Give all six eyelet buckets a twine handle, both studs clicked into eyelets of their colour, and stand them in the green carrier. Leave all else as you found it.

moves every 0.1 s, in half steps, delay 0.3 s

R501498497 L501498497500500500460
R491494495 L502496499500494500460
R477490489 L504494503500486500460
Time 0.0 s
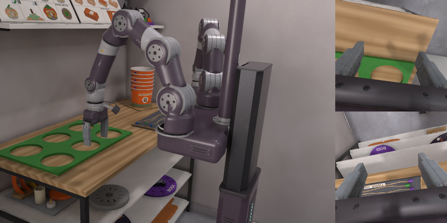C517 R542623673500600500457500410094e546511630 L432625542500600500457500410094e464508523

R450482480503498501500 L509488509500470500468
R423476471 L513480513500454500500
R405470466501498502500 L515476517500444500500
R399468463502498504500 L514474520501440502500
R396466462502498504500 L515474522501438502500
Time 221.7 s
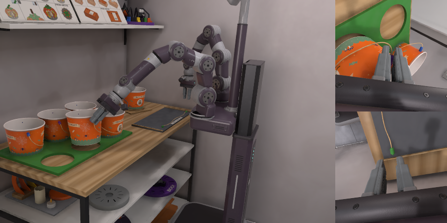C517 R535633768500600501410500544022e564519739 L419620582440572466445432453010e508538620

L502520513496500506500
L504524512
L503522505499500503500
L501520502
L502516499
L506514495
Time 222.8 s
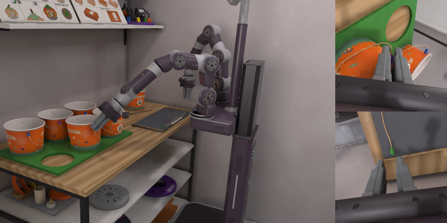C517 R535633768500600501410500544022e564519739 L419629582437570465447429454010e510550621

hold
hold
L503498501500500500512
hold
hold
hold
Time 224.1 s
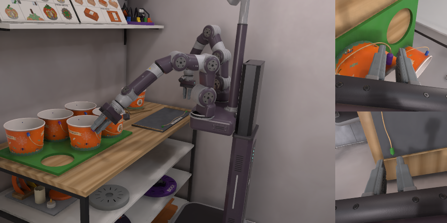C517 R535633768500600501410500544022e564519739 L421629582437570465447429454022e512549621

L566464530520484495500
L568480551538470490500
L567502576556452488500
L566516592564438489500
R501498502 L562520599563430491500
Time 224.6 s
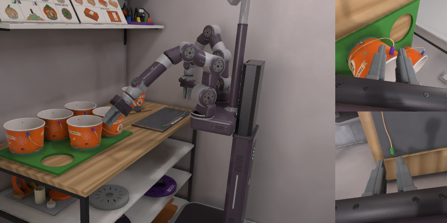C517 R536633768500600501410500544022e564519739 L434621587441574467450435443022e520539624

L564518602559426493500
L566516606555422493500
R502500499 L568516611551420490500
L574516617547418486500
L575516621541420484500
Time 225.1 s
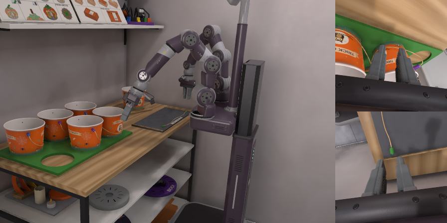C517 R535632768500600501410500544022e564519739 L451624612462591483499481402022e523525629

L575516621538424486500
L575516621533428490500
L574514622529432490500
L575514621521438488500
L576514618513446482500
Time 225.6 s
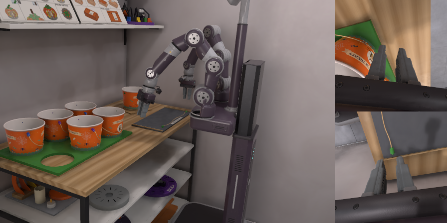C517 R535633768500600501410500544022e564519739 L472629647480598499571513431022e532523637

L576514617507456479500
L575514615504468480500
L564512598501480484500
L547508568501490488500
L529504541501496493500
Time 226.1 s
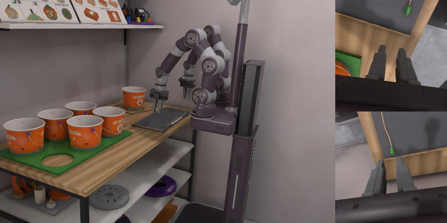C517 R535633768500600501410500544022e564519739 L490632675493600500595507470022e532524644

L513502518
hold
L502498499
hold
hold
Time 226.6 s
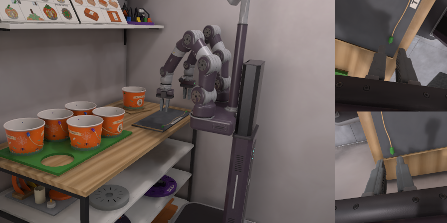C517 R535633768500600501410500544022e564519739 L499634689499600499597501477022e530526653

hold
L498500496
hold
hold
hold
R502524499500500500496 L502524499500506500496e487506515
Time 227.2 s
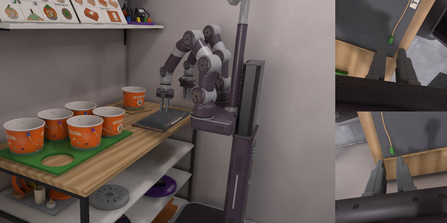C517 R535633768500600501410500544022e564519739 L498634688499600500597501477022e530526652

R499550498 L504550498502510499500e475516530
R497570499 L504570500502514499500e466526539
R498580501500498500500 L503580501500514500500e461536544
R502574499 L503574501500510500500
R501558497 L502558499
R503536496 L503538496
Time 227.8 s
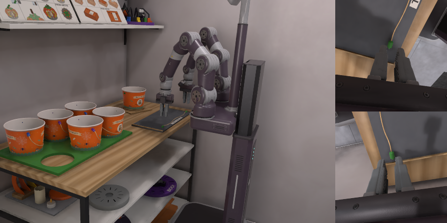C517 R535642768500600500410500544018e558524745 L499644688500600500595500470018e525529658

R503520496 L503522496
R501508497 L503508496
hold
hold
hold
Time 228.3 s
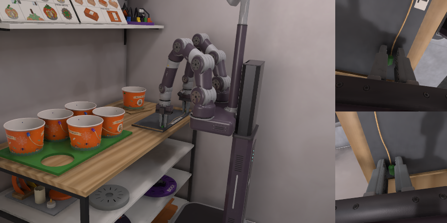C517 R535657768500600500410500543018e550533754 L499658689500600500594500466018e519537666

hold
hold
R501498497
hold
hold
R501498497500500500482 L502500499500500500482
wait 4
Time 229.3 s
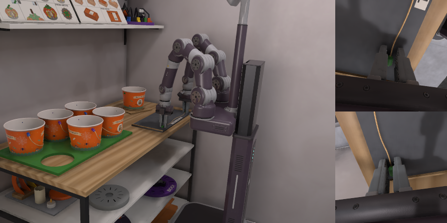C517 R535657768500600500410500543010e549533754 L499658689500600500594500466010e518538666

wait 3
R501496497 L499496498
R501488497 L500488500
R500476496 L503478501
R497456490500498500500 L505456506500504500500
R490440485501492502500 L505440515501510502500
R479438486505474502500 L495438525503532505500
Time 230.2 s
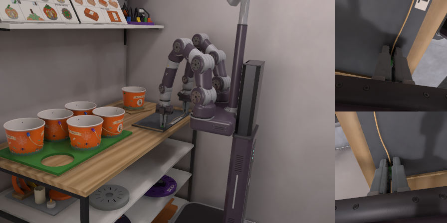C517 R535656768500600500410500543010e550533753 L499657689500600500594500466010e519537665

R471444492508452503500 L480444532506558508500
R465450502512434505500 L468450538507578510500
R459456507512424507500 L461456539506590513500
R458458510514422506500 L458458541506594517500
R458458510517422507500 L456458542507596519500
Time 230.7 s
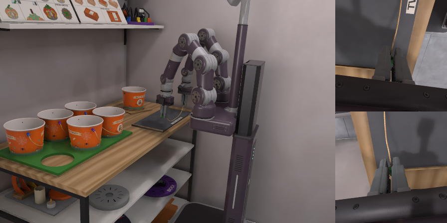C517 R530641766497600505402496517010e558523740 L497642696496600504578506438010e525529660

R454456511521422505500 L454456543504596522500
R453456512521424503500 L450456543502594526500
R450456511523424502500 L449456545501594529500
R450456511523426502500 L449456545499594530500
R451458513527428500500 L448460544496594533500
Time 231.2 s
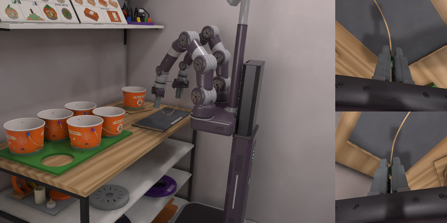C517 R518629769485598515416495446010e562519735 L484631707488598517499517401010e525527659

R456464515529430499500 L447464542494590537500
R456466515530430498500 L447466542493588539500
R454466516532430497500 L447466542492590542500
R454466516533432495500 L446466540490588543500
R456468515535434494500 L443468539489588546500
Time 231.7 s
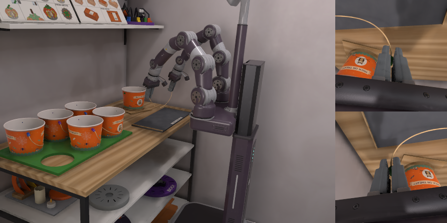C517 R504619772472593523470514406010e564518732 L470620720478593528421500439010e521528661

R457472517537436493500 L443472539485586547500
R458474519537438493500 L443476539485580550500
R456476524538444495500 L443478542486574549500
R452480530534452497500 L440482545488562544500
R443492544526470503500 L435490554496538533500
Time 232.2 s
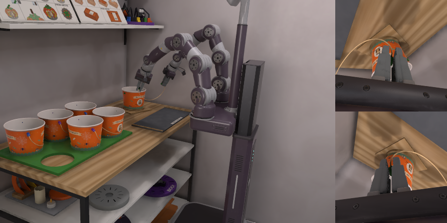C517 R493611777461587530525542413010e562518732 L455613730470587539407464509010e516531663

R437502558518488509500 L433502562506516521500
R434512561512498512500 L434512564512504516500
R438518560511502513500 L441518561513500513500
R448524548512504514500 L454526552513498513500
R459526534513504513500 L469530542513496513500
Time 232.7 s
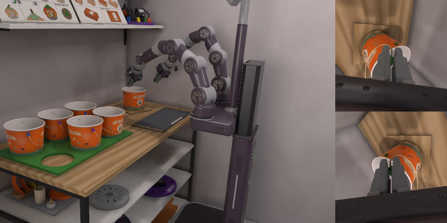C517 R476609789449577538552563442010e551524739 L436610746461578550439438549010e505543673

R475522517510504511500 L485526528512498510500
R489516505506502508500 L494518514508498507500
R498510501 L497510504
hold
L503500496
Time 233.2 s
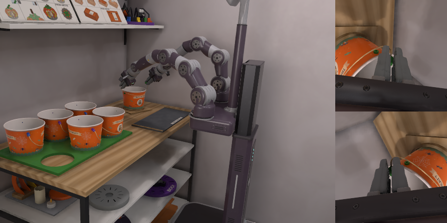C517 R463616799442568546544573448010e548541742 L426618758452568556445427541010e500554679

hold
R501498497
hold
R501520497501502502500
R501548497
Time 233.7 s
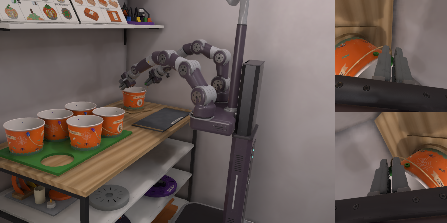C517 R463617799442567546543574448010e548542742 L426619758451567557446426540010e500555679

R498550496501502502500
R496536496
R496522496
R494510496
R492504497
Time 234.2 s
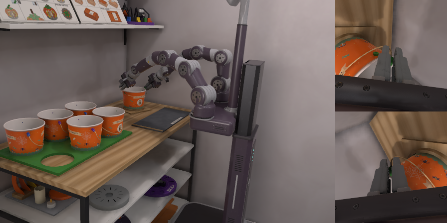C517 R462626799442566547542574448010e548550741 L426619758451567557446426540010e500555679

R492504497
R494502496
R498500496
hold
hold
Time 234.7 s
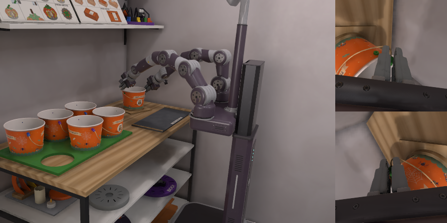C517 R460629799442566547542575448010e546555742 L426619758451567557446426540010e500555679

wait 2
L496526497500502500500
L491554495
L493552499503502501500
L499534503
L503518505
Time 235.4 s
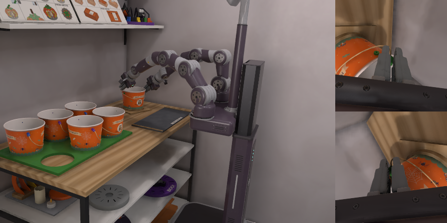C517 R460629799441566547542575448010e546555742 L425623758452567557446427541010e498558680

L504510507
L502506508
L502504508
R497498495 L507498510
R495498489 L514498511
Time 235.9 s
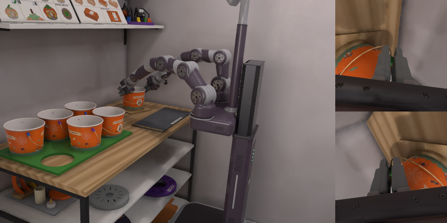C517 R460629799441566547542575448010e546555742 L424630760452566558447426541010e497563681

R491496487 L518496513
R488496486 L519498515
L518498513
hold
R491498487
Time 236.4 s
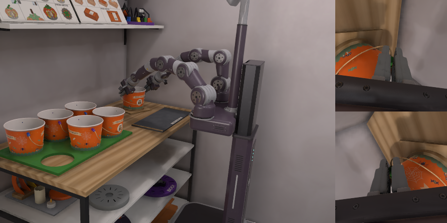C517 R460629798443566549542574448010e545555741 L425630761451566557446426540010e498562683

hold
R492498488 L512498510
R496498493 L507498505
R501498497 L502500499
R502498499 L501498497
L501498497
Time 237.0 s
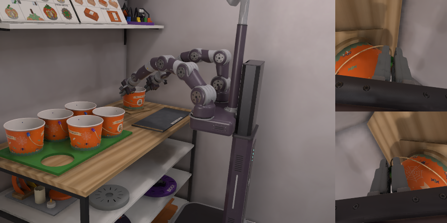C517 R460629798443566549541575448010e545555741 L426630762451566557447426540010e498562683

R504498498
hold
hold
R502498499500500500512
hold
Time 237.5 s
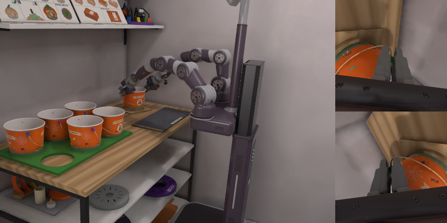C517 R460629798441566547542574448010e546555742 L425631762452566558447426541010e498563683

hold
hold
hold
hold
R503496496 L502498499
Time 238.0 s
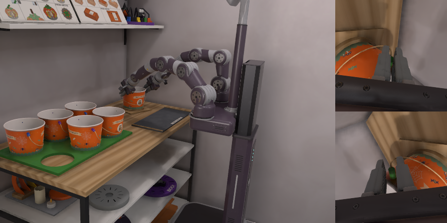C517 R460629798442566547542574448022e546555742 L425631762452566558447426541010e497563683

R506492495
R515486490 L504496498
R535472485 L503488496
R550460480498502501500 L503476496
R555464475487510500500 L502456495
R553482472472520498500 L500438491500498500500
R541504471459532498500 L497430486
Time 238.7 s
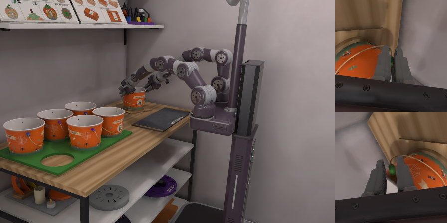C517 R465625796441566547542574448022e552549738 L425629762452566558447426541010e498562682

R527524469448540499500 L498428483500496500500
R521536465443548502500e456456528 L497420481
R521542461440560505500e471488519 L498412479499496498500e511462481
R522542454440566510500e481502512 L497406466500494500500
R523546448445566516500e490512507 L496422446500492500500
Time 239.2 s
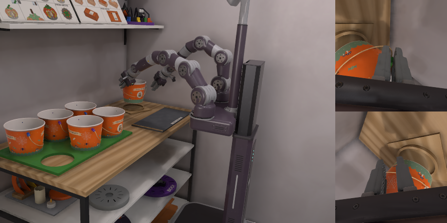C517 R476624789452580536523551417022e548532742 L425612759451566557446426540010e501551679

R512542456458558519500e493516504 L491436424500488500500
R493536472474540520500 L486458395500482500500
R471528490487524515500 L483472379499480498500
R452520506495510509500 L484474372499480498500
R439514517497502504500 L481480371499478498500
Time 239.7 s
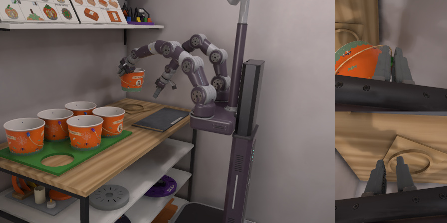C517 R480637778457588520468506405022e545536743 L423592745446566553443426535010e506538667

R435512523 L481488371499478498500
R434512524 L483492370497478499500
R433510522 L484496369498478501500
R435510521 L484500368500478500500
R436514520 L484500368499478498500
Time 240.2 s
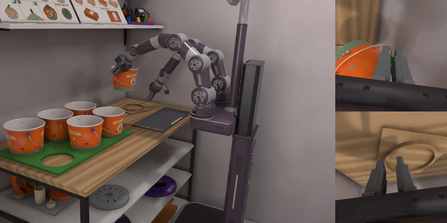C517 R465642782454587519461499408022e533544748 L418587711438566542437426523010e513529652

R446520518 L484502368499478498500
R461530515 L484502368500476500500
R474536515 L484500368498476501500
R487534518 L485500367497478499500
R496526524 L485502367499478498500
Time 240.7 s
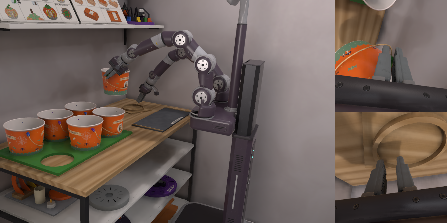C517 R450647787454587519461499408022e525553751 L414587680432567530433426512010e517526642

R508512534 L484502368500476500500
R516502541 L484502368498476501500
R519500548e506506526 L486500368498478501500
R519502548e507506528 L486500368500478500500
R521502547 L484502369498476501500
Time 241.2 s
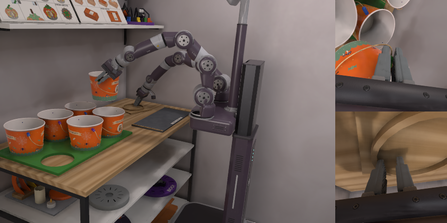C517 R447654793453586519461500408021e522562756 L409587641427567514432427497010e517526632

R521502547 L484504368498476501500
R519502548 L486502368498476501500
R521496543 L487500370498476501500
R520484532 L487500370500478500500
R519462515 L488498368500478500500
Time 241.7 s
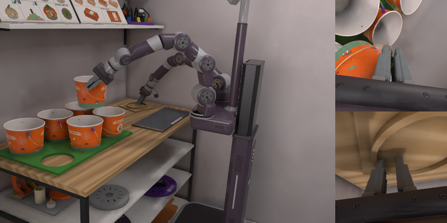C517 R451654806453586519462500408021e525564763 L404588605426567499434427483010e511529622

R520438495 L488500368498476501500
R531426473 L487502366498476501500
R552424456 L488502368498476501500
R569424446 L488504372498478501500
R580424440 L490508380498480501500
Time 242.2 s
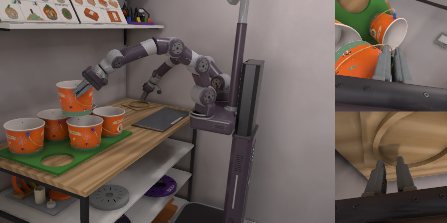C517 R457645811453586520461500408022e530555763 L400588570428567484438427471010e502537609

R583426439 L493524405499482503500
R586426440 L496548442499488503500
R584428440 L498570474
R584428440 L499584494
R574438448 L500588500
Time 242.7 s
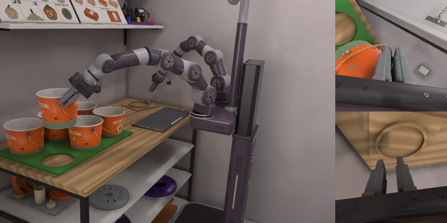C517 R476625795453586520461500408022e548531749 L397592540432568471444427460010e494550595

R555454462 L501586502
R534472479 L502576504
R516490492 L502552504
L502528504
L504512503
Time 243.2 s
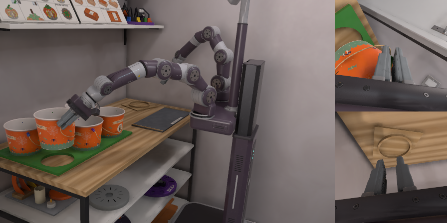C517 R494609783453586520461500408022e564520736 L397613538432567470445427460010e491557594

hold
hold
hold
hold
hold
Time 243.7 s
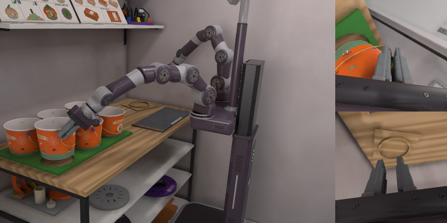C517 R495608782453586519461500408022e566519735 L397622538432567470445427460010e491561593

R504498503 L504494504
hold
R504500503
hold
hold
R503498501
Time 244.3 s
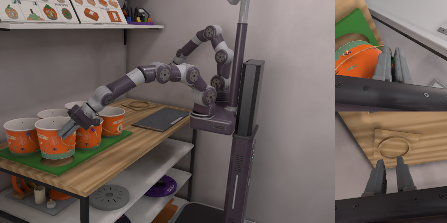C517 R495608782453586519461500408022e566519735 L397621539432567470445427460010e491561594

L503498501
L503508496
L503520492
L502526490
L502524495
L502520499
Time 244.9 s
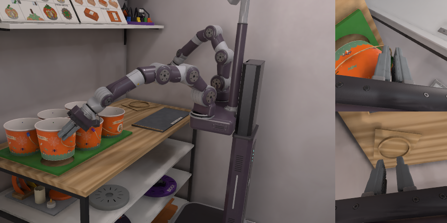C517 R495608782453586519461500408022e566519735 L397624538432567470445427460010e490563593

L503516501
L505512502
L507508501
L506502499
hold
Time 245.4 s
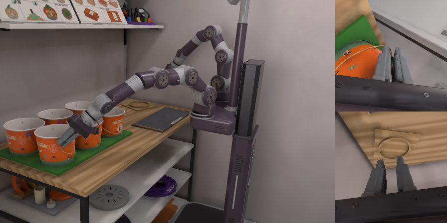C517 R495608782453586519461500408022e566519735 L397630537432567470445427460010e490566592

hold
L503496501500500500512
hold
hold
hold
hold
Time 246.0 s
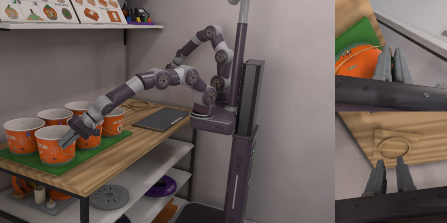C517 R495608782453586519461500408022e566519735 L397631537432567470445427460010e490567592

hold
L504496503
L508492503
L515486504
L530474503
L546462504
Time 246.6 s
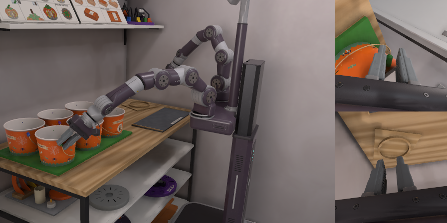C517 R495608782453586519461500408022e566519735 L397631537432567470445427460022e490567592

L555446502
L555436502
L538440501
L518452500
L507472501
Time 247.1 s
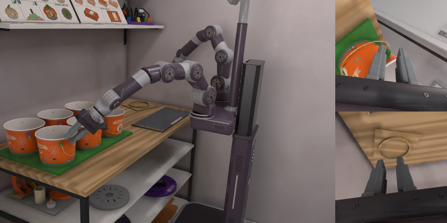C517 R495608782454586519461500408022e566519735 L406623537432567470445426460022e497558594

hold
hold
hold
R511486499500500500540 L509484505500500500540
R518472496500500500540 L517470507500500500540
